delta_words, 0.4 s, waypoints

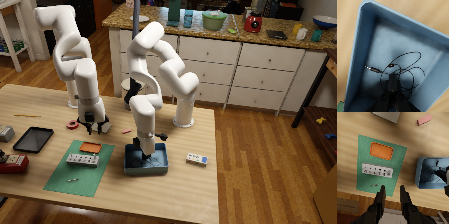R -272 699 753, 0 100 0, 99 0 11, 30. L -53 857 755, 0 100 0, 47 0 -88, 0. Camera 902, 4 61 79, 100 -6 0

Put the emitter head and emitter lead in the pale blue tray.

R right 0 L right 0 open 22
